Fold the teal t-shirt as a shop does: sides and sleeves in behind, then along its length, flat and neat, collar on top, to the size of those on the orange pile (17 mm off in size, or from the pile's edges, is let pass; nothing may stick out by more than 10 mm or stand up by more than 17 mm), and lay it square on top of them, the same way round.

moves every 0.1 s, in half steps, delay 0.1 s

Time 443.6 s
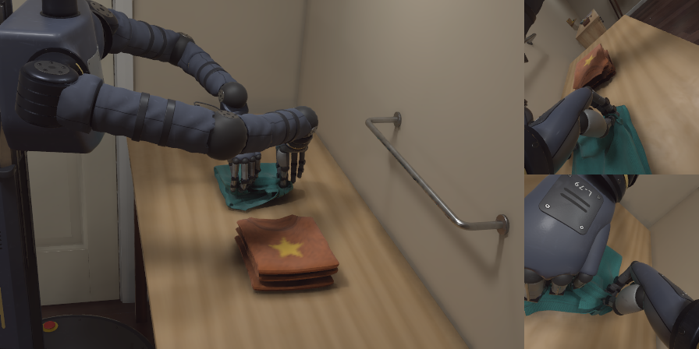C527 R532704640501600494488506599001t515534625i521550625m505552626r488547622l472549609e495638555 L502705630501600496468504595000t512450620i523444626m504440628r487451622l472450610e457650724

hold
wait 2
R500502500 L499502498504500502500
R502506499 L500506497507500502500
R500508497 L502508493510500502500
R500508497 L502510493513500502500
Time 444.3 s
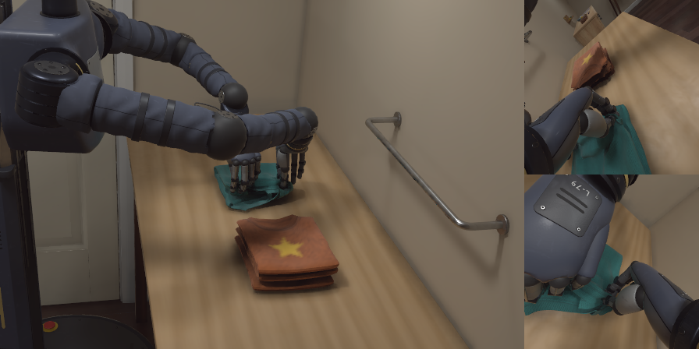C527 R532705640501600494488506599001t515534625i521550625m505552626r488547622l472549609e495638555 L502706630500600499468501595000t512450620i523444626m504440628r487451622l472450610e458651723

R500510497 L502510493514500504500
R500510497 L500512494514500504500
R499508498 L500510494511500504500
R500506497 L502508496508500503500
R500504500 L500504497
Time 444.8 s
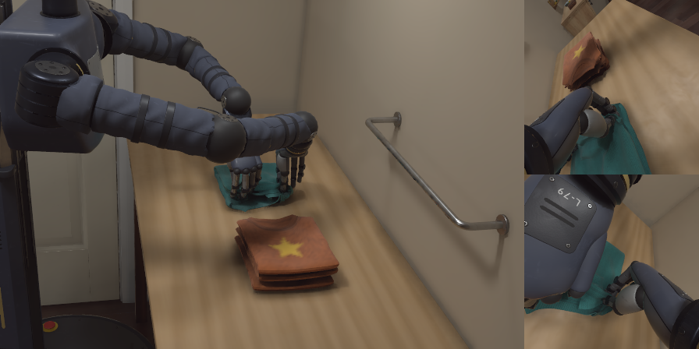C527 R532708639501600494488506599001t515534625i521550625m505552626r488547622l472549609e494640555 L502709628496599510469489594000t512450620i523444626m504440628r487451622l472450610e463651718

hold
hold
hold
L500500497t508471481i496525487
L500500494t506483490i497515492m501511493r500494500l499494501
L502500493502502499500t504510502i498496499m500496497r500486500l498484501
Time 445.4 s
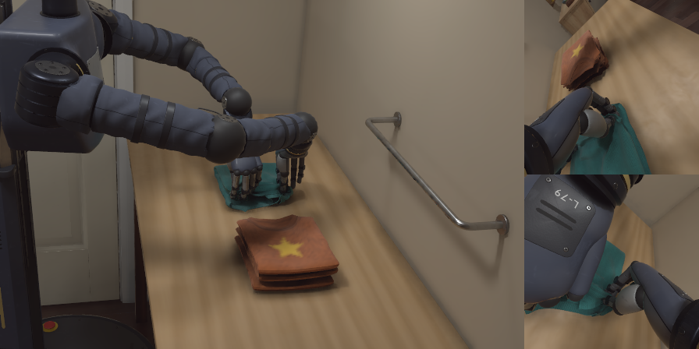C527 R532708639501600494488506599001t515534625i521550625m505552626r488547622l472549609e494640555 L502709628496599511469488594000t512450620i523444626m504440628r487451622l472450610e464651717

L502498493t503529505i499482500m500487498r499476500l500476500
L502498493t504534505i498480500m500485498r501481500l501482499
L502498493t502529503i499482500m500487500r501490499l501490499
L502498493t500511501i499493500m500495500r501494499l501494499
L502500493t499502500i500499500
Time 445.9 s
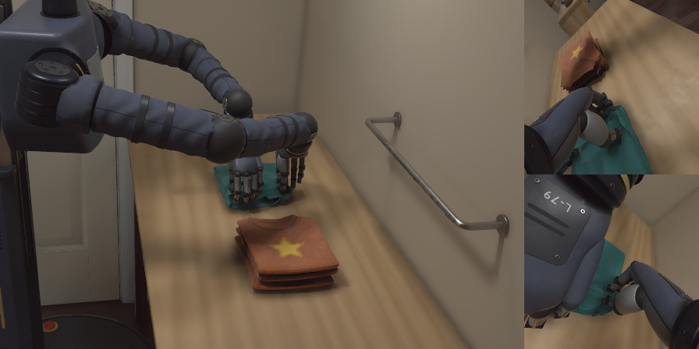C527 R532708639502600494488506599001t515534625i521550625m505552626r488547622l472549609e494640555 L503709626496599512470488594041t516481624i521425625m504425625r488428622l472427610e465651715

L500500494t499498500i500502500
L500500494
L502498493t500499500l500499500
L502498493
hold
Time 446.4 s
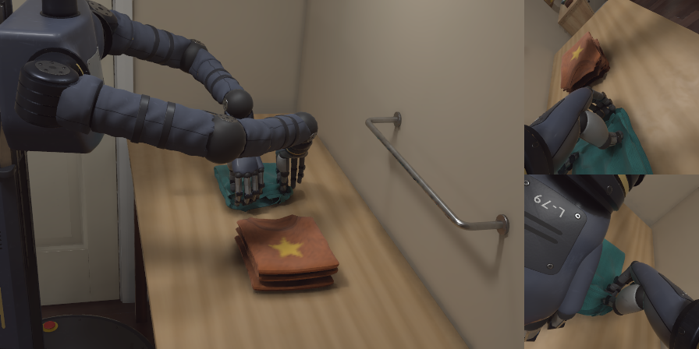C527 R532708639502600494488506599001t515534625i521550625m505552626r488547622l472549609e494640555 L503709625496599512470488594043t515482625i521425625m504424625r488424621l472423609e466652714

hold
hold
L498498501
L498498504497500500500
L499498508496500498500
L496500511495500497500
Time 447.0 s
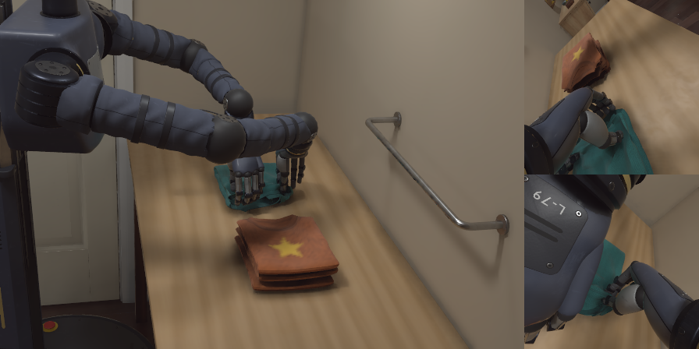C527 R532708639501600494488506599001t515534625i521550625m505552626r488547622l472549609e494640555 L503708625497599511469489595043t515482625i521425625m504424625r488424621l472422609e466652714

L498502513494498500500
L499504511494498500500
L501506507
L500508503
L498508501
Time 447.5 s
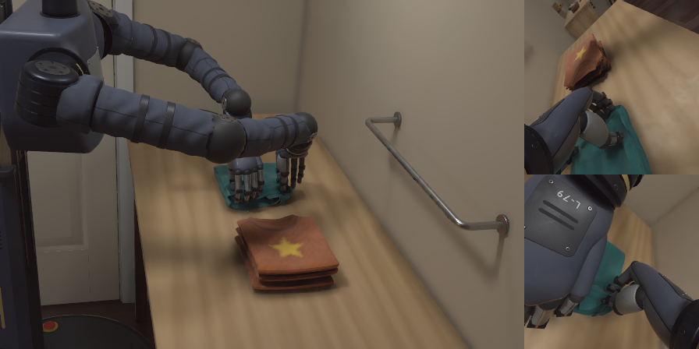C527 R532708639501600494488506599001t515534625i521550625m505552626r488547622l472549609e494640555 L503709627498600507468493595043t515482625i521425625m504424625r488424621l472422609e463652718

L497508500
L500508500
L500508500
L500508500
L500508500
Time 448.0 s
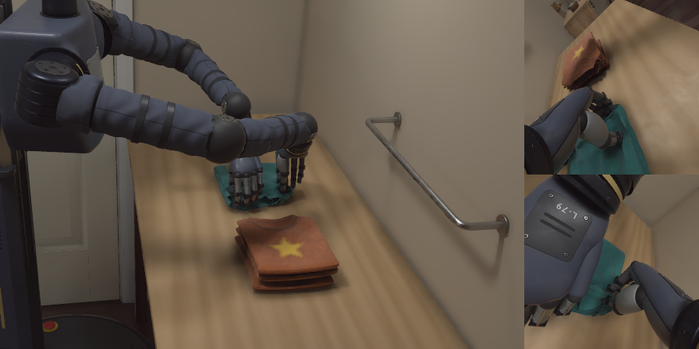C527 R532708639501600494488506599001t515534625i521550625m505552626r488547622l472549609e494640555 L503711627498600507469493595043t515482625i521425625m504424625r488424621l472422609e462653718

L500508500
L498508501
L498508501
L500500500
Lt501499500
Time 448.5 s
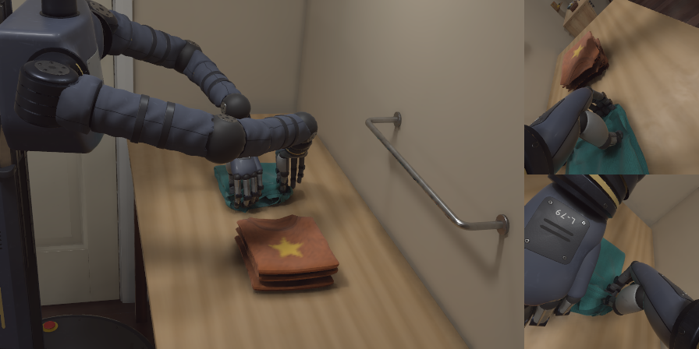C527 R532708639502600494488506599001t515534625i521550625m505552626r488547622l472549609e494640555 L503712627498600507469493595043t515482624i521425625m504424625r488424621l472422609e462654717

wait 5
L498504501
L498506501
hold
hold
L500506500
hold
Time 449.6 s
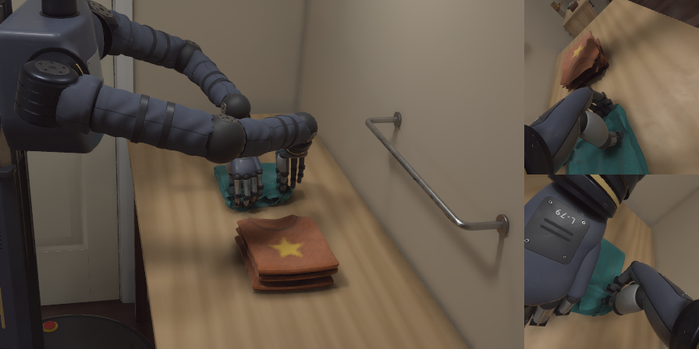C527 R532708639502600494488506599001t515534625i521550626m505552626r488547622l472549609e494640555 L503712627498600507469493595043t515482624i521425625m504424625r488424621l472422609e462654717

Rm500485492 L498506501
Lm501500500
hold
hold
Ri497473485 L498508501
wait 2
Lt501498500
Lm499500500
hold
Lt501497500i500502500m499502500r500501500l500502500
L500506503t500495500i500505500m500505500r500505500l500505500
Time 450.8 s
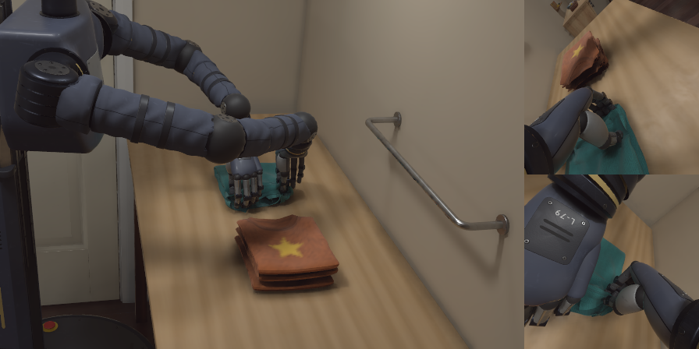C527 R532708639502600494488506599001t515535625i521550626m502551626r488547622l472549609e494640555 L503712627498600507469493595042t515482624i521425625m504425625r488424621l472422609e462654717

L498506504
L498506507i500505500m500505500r500505500l500505500
L497506508t500495500i500505500m500505500r500505500l500505500
L497508508t500495500i500505500m500505500r500505500l500505500
L498508507t500496500i500506500m500505500r500505500l500505500
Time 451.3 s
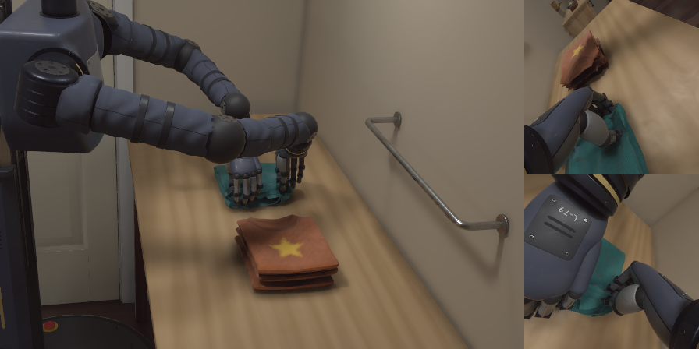C527 R532708639502600494488506599001t515535625i521550626m502551626r488547622l472549609e494640555 L502712628498600507469493595031t515477624i521431626m504432625r488431621l472430609e461653718

L498508507t500496500i500506500m500505500r500505500l501505500
L497508508t500496500i500506500m500505500r500505500l501506500
L497508508t500496500i500506500m500505500r500505500l500506500
L497510508t501496500i500507500m500505500r500505500l500505500
L497510508t501496500i500507499m500505500r500505500l500505500
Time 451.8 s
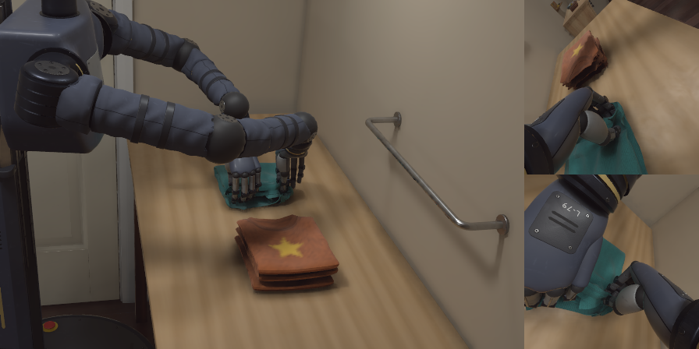C527 R532708639502600494488506599001t515535625i521550626m502551626r488547622l472549609e494640555 L502712630498600507469493595018t514472624i521439626m504439626r488439622l472438609e460653719

L498510510t501496500i500508499m500506500r500505500l500505500
L498510510t501496500i500508499m500506499r500505500l500505500
L497510508t501496500m500506499r500505500l500506500
L497510508t501495500i500503499m500506499r500505500l500506500
Lt501500500m500506500r500505500l500506500
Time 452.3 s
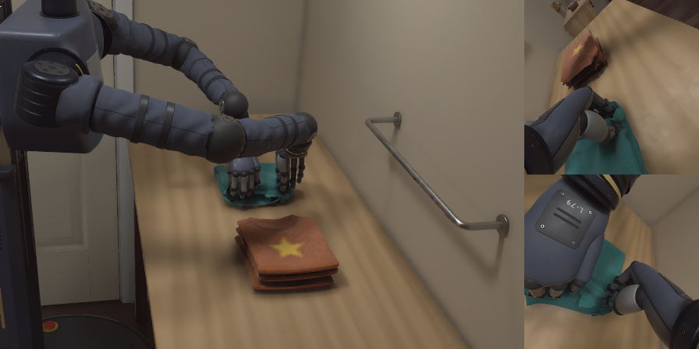C527 R532708639502600494488506599001t515535625i521550626m502551626r488547622l472549609e494640555 L502712631498600507469493595009t514469624i522444627m504445626r488446622l472446610e459653720

L498510504m501506500r500506500
L498510504m501507499r500506499
Lt502484496i499510497m501504497
Lt504468487i498518492m501508494
Lt506454476i498525487m501512491
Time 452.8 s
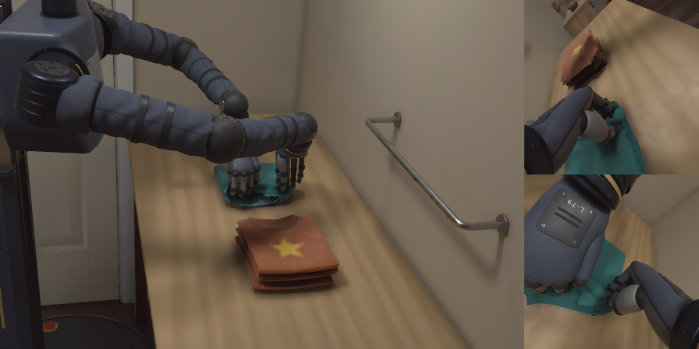C527 R532708639502600494488506599001t515535625i521550626m502551626r488547622l472549609e494640555 L502712631498600507469493595007t515469624i521446626m504449626r487452622l472451609e459653721

Lt507456475i498525487
Lt507457476
Lm501514492
Li498527487
Lt506458476m501515493
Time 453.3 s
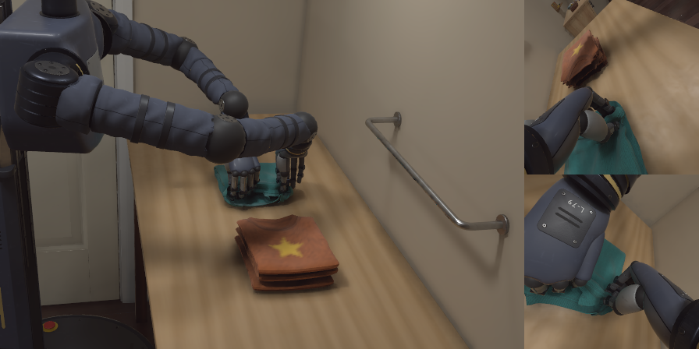C527 R532708639502600494488506599001t515535625i521550626m502551626r488547622l472549609e494640555 L502712632498600507469493595003t515464623i521445626m506448626r487452622l472451609e459653721

Lm498515492
hold
Lt507457475i498528486m502516492
hold
L498508504
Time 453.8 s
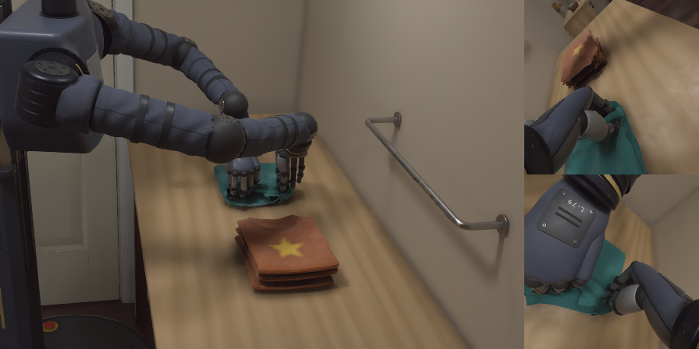C527 R532708639502600494488506599001t515535625i521550626m502551626r488547622l472549609e494640555 L501712631498600507469493595002t515464624i521446626m503448626r487452622l472451609e459653721

R501498502 L498504504498500501500t506456475i498528486
R501496502 L498500504497500500500
R501492502 L497494505m501516491
R498492501 L497490505497500500500i497529485m501517491
R498492501 L498486501t506456474
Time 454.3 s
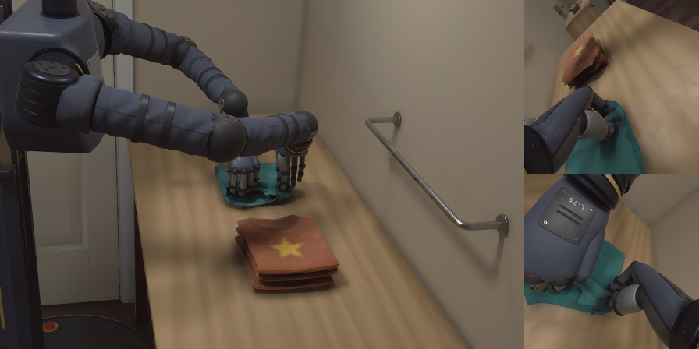C527 R532707639501600494488506599001t515535625i521550626m502551626r488547622l472549609e494640555 L501711632499600505469494595002t515464624i521446627m504448627r487452622l472451609e458652722

R500492500 L498484501496500498500
R500492500 L500482503496500498500t506455474
R498492501 L500482503496500498500
R498492501 L498482501497500500500
R500492500 L498486501497500500500r500501500
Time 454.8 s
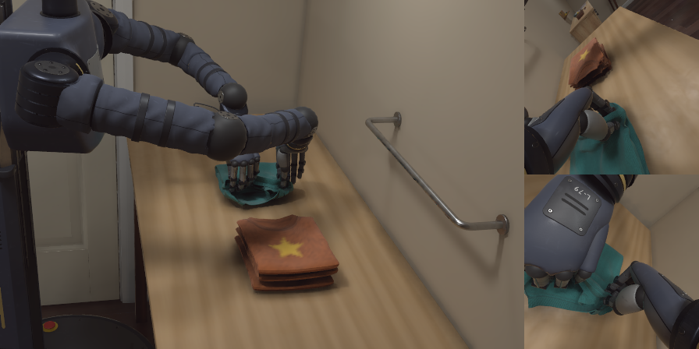C527 R532705640502600494488506599001t515535625i521550626m502551626r488547622l472549609e494639554 L501707633500600502469498595002t516464624i522446627m504448627r487452622l472451609e457651724

R500494500 L498488501497500500500i496529485
R500494500 L500490500497500500500
hold
hold
hold
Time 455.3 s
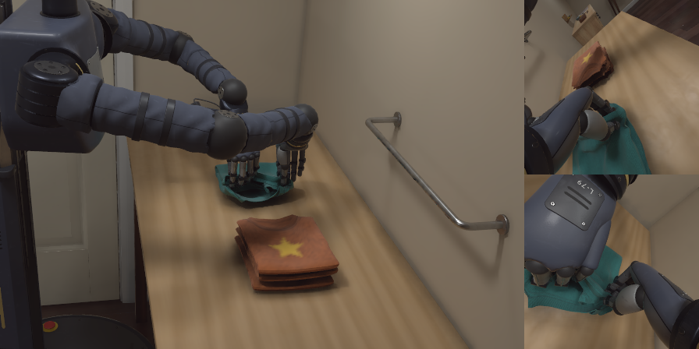C527 R532703640501600494488506599001t515535625i521550626m502551626r488547622l472549609e495638554 L501704633500600500469500595002t516464624i522446627m504448627r487452622l472451610e456650725

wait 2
R500504500 L500504500503500500500
R500508500 L500508497504500502500
R500512500 L500512494506500500500
R500514497 L500514494507500502500
R500514497 L500514494507500502500
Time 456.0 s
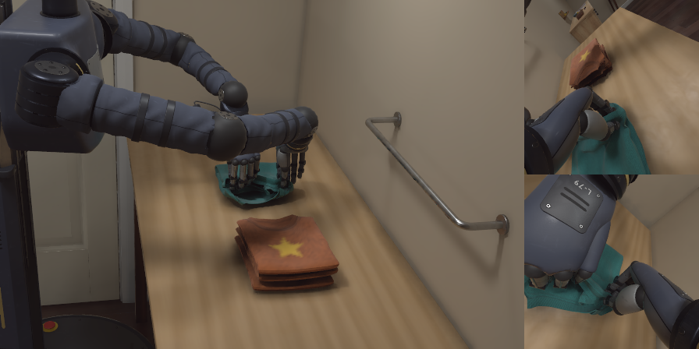C527 R532705640501600494488506599001t515535625i521550626m502551626r488547622l472549609e494639555 L501706632499600503469497595002t516464624i522446627m504448627r487452622l472451610e457650724

R500514497 L500514494507500502500
R499512498 L500514494507500502500
R500510497 L500510494
L500504497503500500500
L499502498
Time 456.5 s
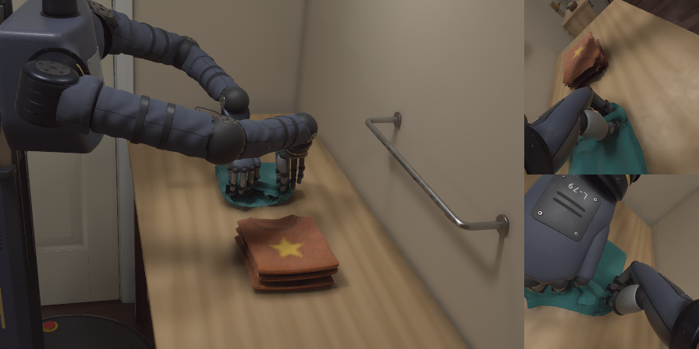C527 R532708639501600494488506599001t515535625i521550626m502551626r488547622l472549609e494641555 L501710631497600508469492595002t515464624i522446627m504448627r487452622l472451609e460652720

hold
hold
L500500497t506456475
L500500494t504467485i498518492m500508494r500494500l499494501
L502500493t501493497i499495500m499492498r499486501l498484501
L502500493t500513500i500489498m500478500r499478500l500479500
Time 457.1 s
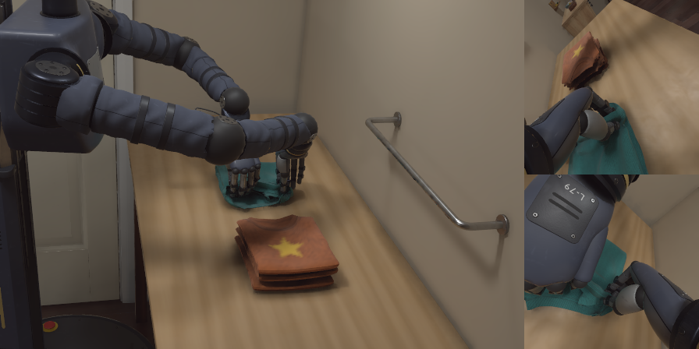C527 R532708639501600494488506599001t515535625i521550626m502551626r488547622l472549609e494641555 L501710630497600508469491595003t515464624i519445627m504448627r487450622l471448610e461652720

L502500493t501517501i503482499m501482499r500484500
L501500492t500519501i502483498m501485499r502491499
L502500493t500509500i501490500m500496499r501494499l501494499
L502500493t500502500i500498500
L502498493t500498500i500502500
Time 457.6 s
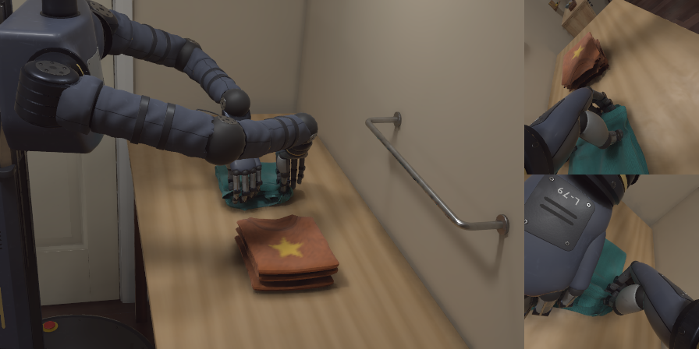C527 R532708639501600494488506599001t515535625i521550626m502551626r488547622l472549609e494641555 L502710628497600509469491595040t515481624i521425625m504427625r488429622l472428609e462653718

L501498492m500501500
L503500492i500501500
L503500492
L503498492
L502496490
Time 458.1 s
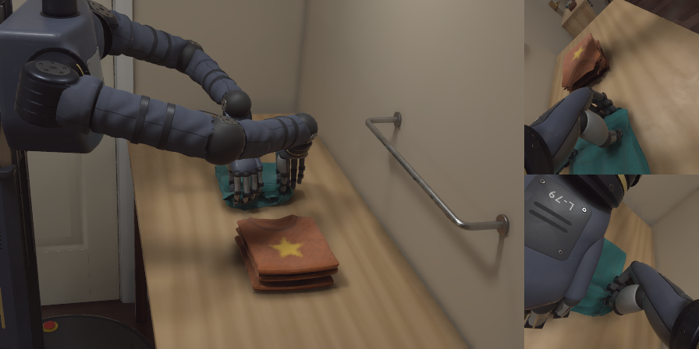C527 R532708639501600494488506599001t515535625i521550626m502551626r488547622l472549609e494641555 L503710626497600509469491595036t515479625i521427625m504428625r487427621l472426609e463653717

L502494487
L504494489
L502496493
hold
hold
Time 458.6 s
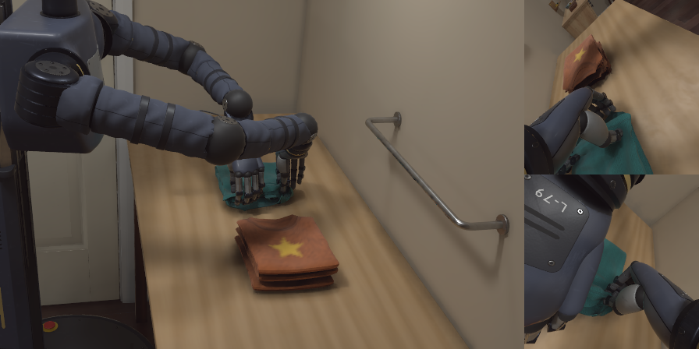C527 R532708639501600494488506599001t515535625i521550626m502551626r488547622l472549609e494641555 L503709624497600509469491595036t515479625i521427625m504428625r487427621l472426609e465653715

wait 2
L500502503
L500504503
L500506503
L500506503
L500506503
L500506503
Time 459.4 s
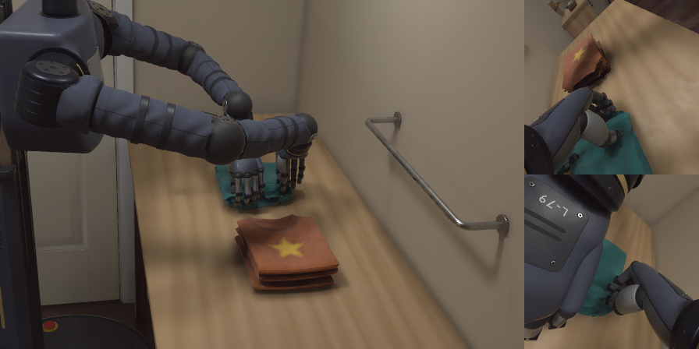C527 R532708639501600494488506599001t515535625i521550626m502551626r488547622l472549609e494641555 L503710625497600509469491595036t515479625i521427625m504428625r487427621l472426609e464654715

L500506503
L500508503
L500510500
L500510500
L500510500
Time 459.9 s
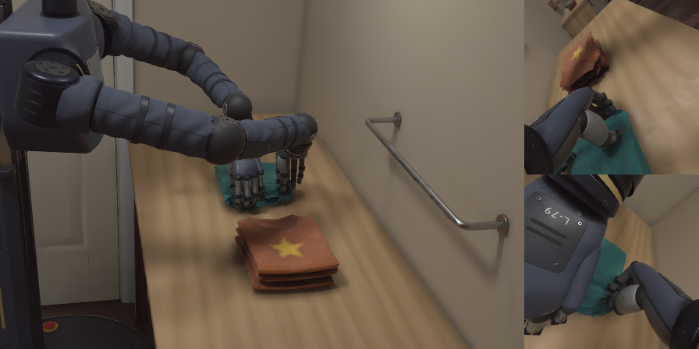C527 R532708639501600494488506599001t515535625i521550626m502551626r488547622l472549609e494641555 L503712625497600508469491595036t515478625i521427625m504428625r487427621l472426609e464654715

L501508502501498502500
Lt499501500
L500500500500500500500
hold
hold
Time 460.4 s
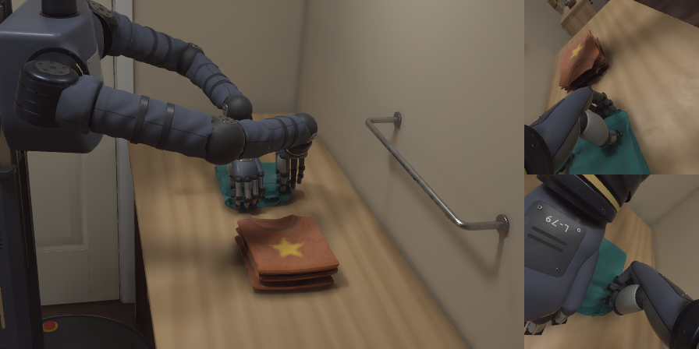C527 R532708639502600494488506599001t515535625i521550626m502551626r488547622l472549609e494641555 L503712625497600509469490594036t515478624i521427625m504428625r487427621l472426609e464655715

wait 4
L500504503
L500506503
hold
hold
L500508500t499502500
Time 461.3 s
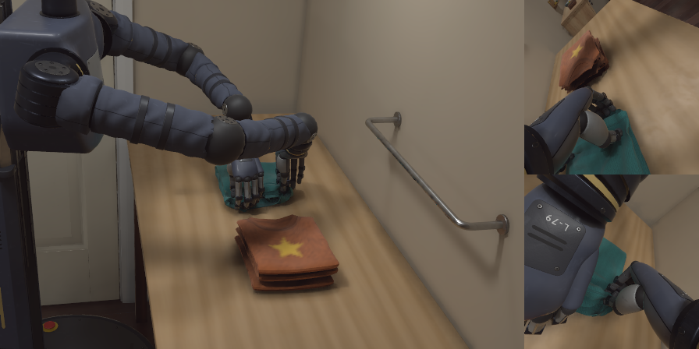C527 R532708639502600494488506599001t515535625i521550626m502551626r488547622l472549609e494641555 L503712625497600509469491594036t515478624i521427625m504428625r487427621l472426609e464655715

hold
Lm500499500
L500506503
hold
L500508503
Lm500499501
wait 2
Lt499501501
hold
L500506503501500502500t500496500i500505500m500504500r500505500l500505500
L500508506504500502500t500495500m500505500
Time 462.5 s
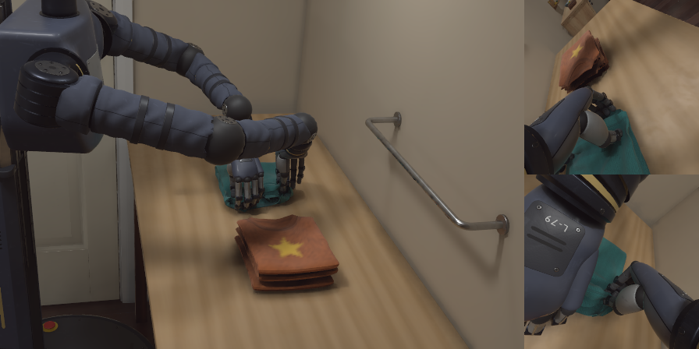C527 R532708639502600494488506599001t515535625i521550626m502551626r488547622l472549609e494641555 L503712625497600509469491594036t515478625i521428625m504428625r487427621l472426609e464655715

L498508507504500502500t500495500l500505500
L498506507504502502500t500496500i500505500m500504500r500505500l500505500
L498506507505502503500t500496500i500505500m500504500l500505500
L498506507505500503500t500496500i500505500m500504500r500505500l500505500
L497506505507500502500t499496500i500505500m500504500r500505500l500505500
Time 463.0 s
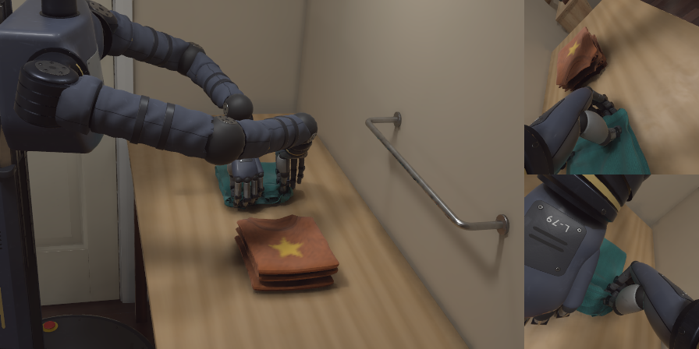C527 R532708639502600494488506599001t515535625i521550626m502551626r488547622l472549609e494641555 L503712627495599513469486594022t516472624i521435626m504435625r487435621l472434609e465654714

L497506505508500503500t499496500i500506500m500504500r500505500l500505500
L497506505510500505500t499496500i500506500m500504500r500505500l500505500
L498506507511500504500t500495500i500506500m500504501r500505500l501505500
L497506508511500504500t500494499i500507499m500504500r500505500l501505500
L497508508511500504500t500493499i500507499m500505500r500505500l500505500
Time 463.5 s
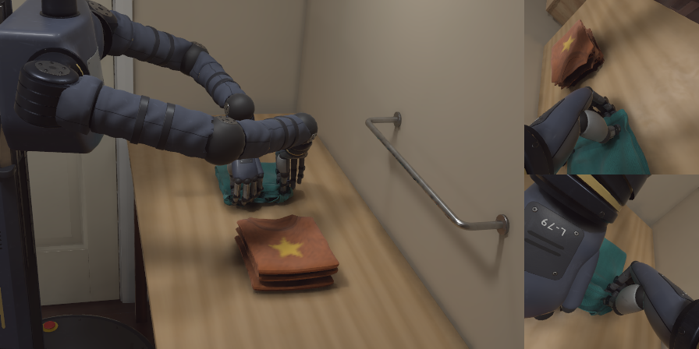C527 R532708639502600494488506599001t515535625i521550626m502551626r488547622l472549609e494641555 L503712628493597521469478593013t515469625i521441626m504440625r487443622l472442609e467653713

L497506505508500503500t500493500i500507500m500505500r500505500l500505500
L498506504505500503500t501498500i500506500r500505500l500505500
Li500508498m500505500r500505500l500505500
Li500508498m500506500r500506500l500504500
L500508503
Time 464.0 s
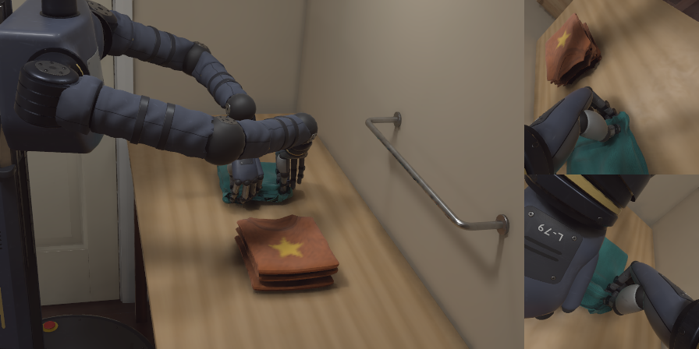C527 R532708639502600494488506599001t515535625i521550626m502551626r488547622l472549609e494641555 L502713629491596526470473591008t514470626i522449626m504447626r487450622l472449609e469652711

Li499501500m500506500
Lt501484496i498505498m500502498
Lt503466488i498515494m500506496
Lt506452476i497524488m501510493
Lt507451472i496526486m501512493
L498506501t507451472i494524487m501513493
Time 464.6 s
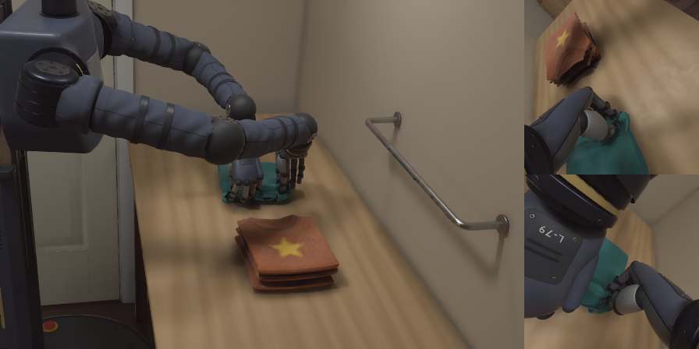C527 R532708639502600494488506599001t515535625i521550626m502551626r488547622l472549609e494641555 L502713629491596526470472591002t515467625i524451625m504450625r487453622l472451609e469652711

hold
Li496526486m499514493
L498504501499500498500
R501496502 L500500503496500498500
R501492502 L498496504493500498500
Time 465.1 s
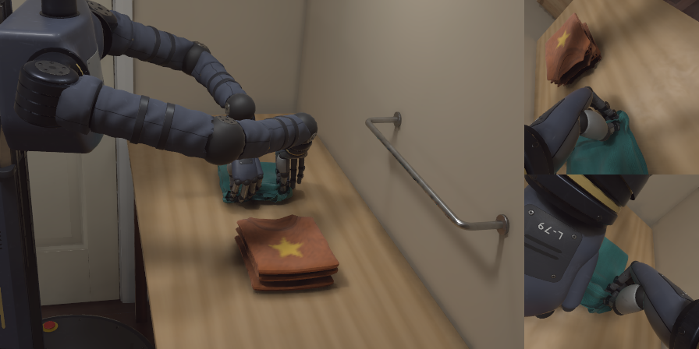C527 R532708639501600494488506599001t515535625i521550626m502551626r488547622l472549609e494641555 L502712629492596525470473591001t514466625i522450625m506449626r487453622l472451609e468652711

R501490502 L497492505492500497500
R501490502 L497486505489500496500
R501488502 L498484507489500496500
R498488501 L497482505489500496500
R498488501 L497482505489502496500
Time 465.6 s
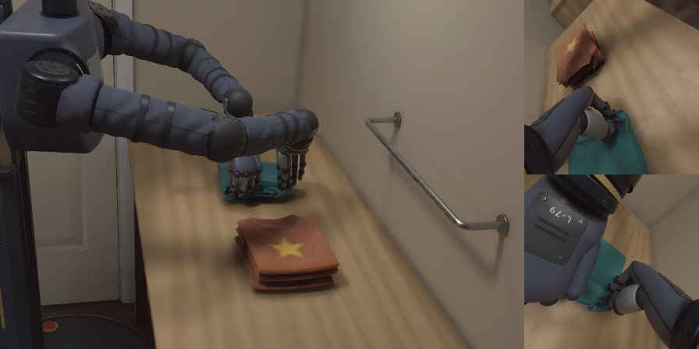C527 R532705639502600494488506599001t515535625i521550626m502551626r488547622l472549609e494640555 L502709630494598517469482593001t514466625i522450626m506449626r487453622l472451609e465652716

R501488502 L498480507486502496500
R501488502 L498480507486500496500
R500488503497500500500 L498482507489500496500
R500488503 L497482505489500496500
R501488502 L497482505489500496500
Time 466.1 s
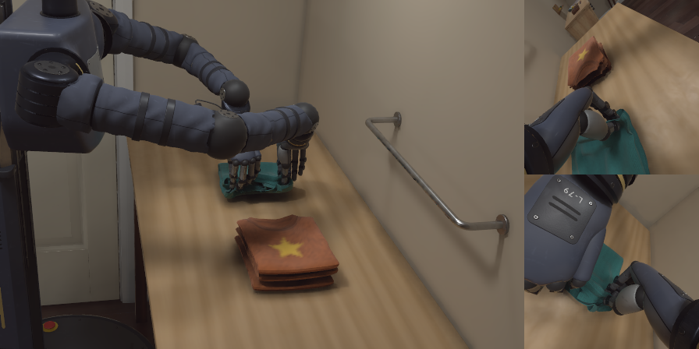C527 R532702640502600493488507599001t515535625i521550626m502551626r488547622l472549609e495638555 L501704632498600506469494595001t514466625i522450626m506449626r487453622l472451609e460651721

R500490500 L498486504490500498500
R500492500 L498488504490500498500
R500492500 L498488504492500497500
R501494502 L498490504
L498496501497500500500
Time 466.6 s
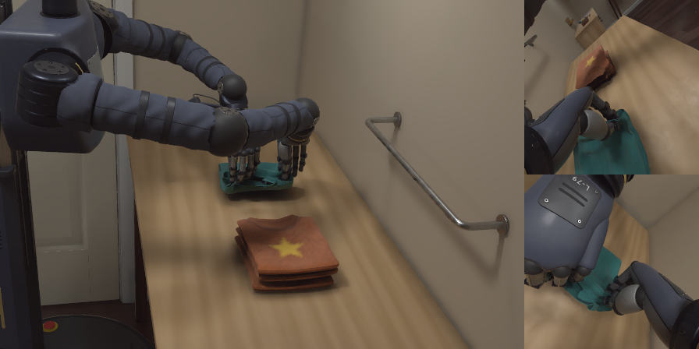C527 R532700640502600493488507599001t515535625i521550626m502551626r488547622l472549609e495636555 L501701633501600497469503595001t514465625i522450626m506449626r487453622l472451609e455650725

hold
hold
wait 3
R498492504 L498492504
R497486508497500500500 L497484508497500500500
R496480514 L496478514
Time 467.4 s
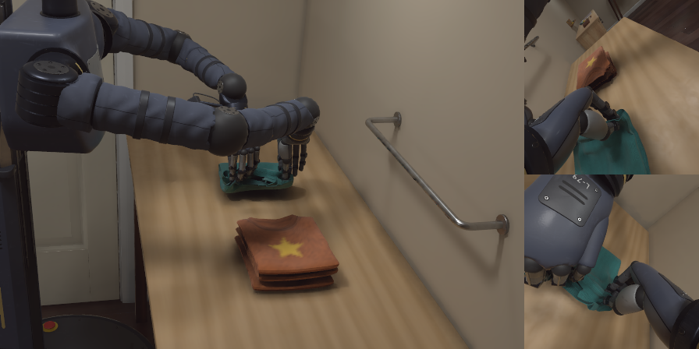C527 R532699641501600493488507599001t515535625i521550626m502551626r488547622l472549609e495636555 L501700633501600496469504595001t514465625i522450626m506449626r487453622l472451609e454649726

R496478517496498498500 L495476515494500500500
R496474517496498498500 L496472514494500500500
R496472517494500500500 L495470515494500500500
R496470517494500500500 L496468514493500498500
R496468517493500498500e498468520 L496466514493500498500
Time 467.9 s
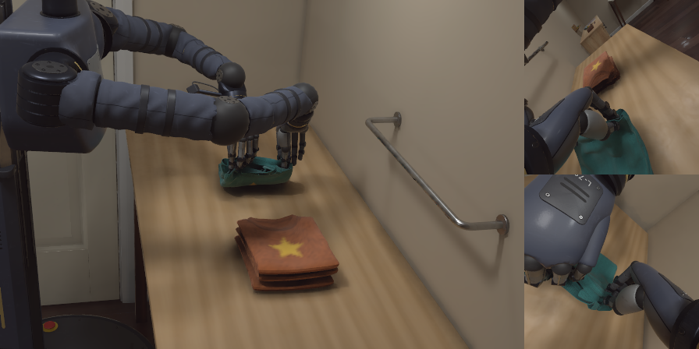C527 R531693645502599489487511599001t515535625i521550626m502551626r488547622l472549609e495632560 L500693636502600492469508595001t514465625i522450626m506449626r487453622l472451609e450646730

R496464514493500498500 L495462512493500498500
R496462514493500498500 L496460511490500498500
R497462508492500497500 L497460508490500498500
R497460505490500498500 L497458505490500498500
R500458500489500499500e496480517 L497458500490500498500
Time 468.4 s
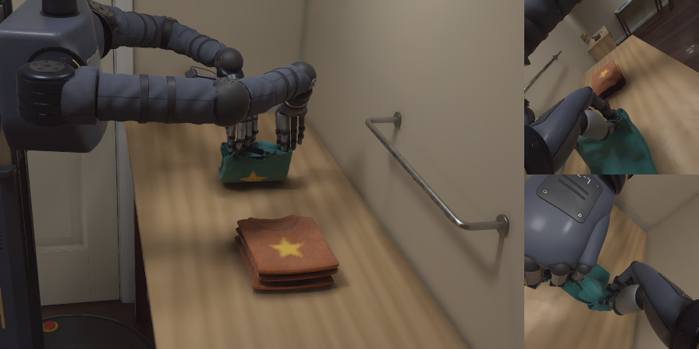C527 R530684648504598483488518598001t515535625i521550626m502551626r488547622l472549609e495624565 L499683639504599484469516594001t514465625i522449626m506449626r487453622l472451609e445642734

R500460497489500496500e496484514 L499458496489500499500e494486508
R499460493489500496500 L499460493489500499500
R501462489490500498500 L501462489490500498500
R503466485490500498500 L500466484490500498500
R503470482490500498500 L503468482490500498500m499515491
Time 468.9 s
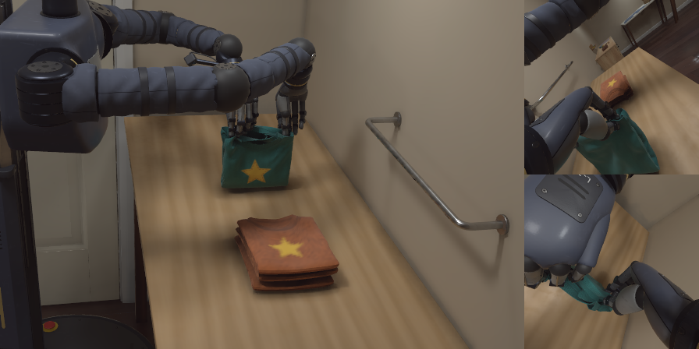C527 R530673646506596473488527595001t515535625i521550626m502551626r488547622l472549609e495618568 L499672638506597475470526592001t514465625i522449626m506449626r487453622l472451609e444639736

R504472480492500499500 L503472482490500498500
R503474479493500498500 L503474482490500498500
R503476479493500498500 L503476482493500498500
R503480482494500500500 L502478480493500498500
R503482485494500500500 L501482483493500498500
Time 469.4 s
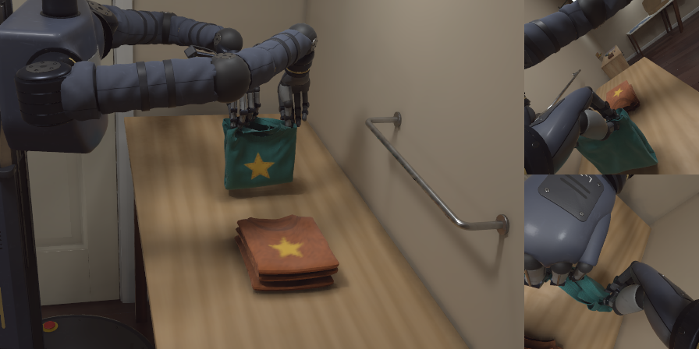C527 R531665641508594466489535593001t515534625i521550626m502551626r488547622l472549609e494613567 L500664633507594467470534589001t514465625i522449626m505449626r487453622l472451609e446639735

R503484485 L502486487
L501490492497500500500
hold
R500500500
hold
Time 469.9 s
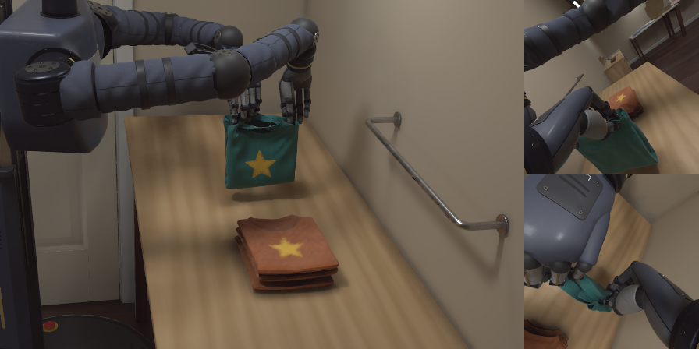C527 R532662638508593464489537592001t515534625i521550626m502551626r488547622l472549609e494611565 L500661630508593464470537588001t514465625i522449626m505449626r487453622l472451609e448639734

hold
L500500500
hold
hold
hold
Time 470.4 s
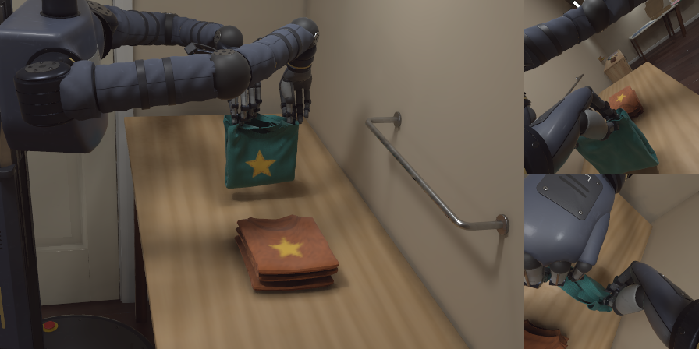C527 R532662638508593464489537592001t515534625i521550626m502551626r488547622l472549609e494611566 L500661630508593464470537588001t514465625i522449626m505449626r487453622l472451609e448639734

hold
hold
hold
R501492489499500498500 L502494490
R503486479 L503486479499500498500
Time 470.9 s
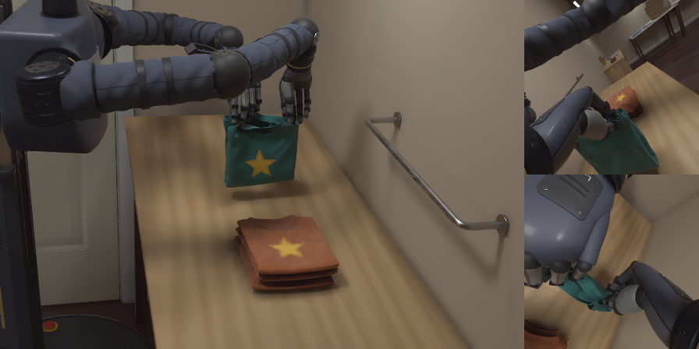C527 R532662638508593464489537592001t515534625i521550626m502551626r488547622l472549609e494611566 L500661630508593464470537588001t514464625i522449626m505449626r487453622l472451609e448639734

R505482472497500500500e501482483 L505482472
R505482469 L505482469
R507478468 L505482469497500500500
R507480465499500498500 L507482468
R507478462497500500500 L507480465
